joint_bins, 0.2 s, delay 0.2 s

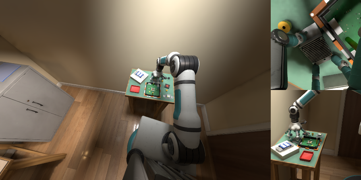R joints -17 57 77 1 49 -77, 658 183 23, -5 0 -100, -5 100 0, 69, tips 0 -43 147, 113 -37 129, 25 34 147, -25 34 147, -113 -37 129. Torso joints 704. Camera 8 209 834, 48 16 -86, 31 -95 0

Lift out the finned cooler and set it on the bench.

128 128 128 128 128 128 111 128 129 128 128 128 128 127 128 128 128 128 128 128 128 128 128
